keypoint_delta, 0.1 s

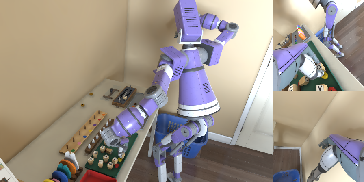R 421 452 1816, 0 100 0, -59 0 80, 96, tips 15 -12 123, 21 106 124, 4 106 125, -13 107 122. L -10 855 826, 0 100 0, -44 0 -90, 8, tips 15 -30 124, 16 -61 125, 7 -44 72, -10 -40 63. Base. Camera 893, 4 48 87, 100 -8 0

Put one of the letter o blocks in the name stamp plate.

L500500500503500506496500492t502483495i503516494m500500497r500500498 B500500500
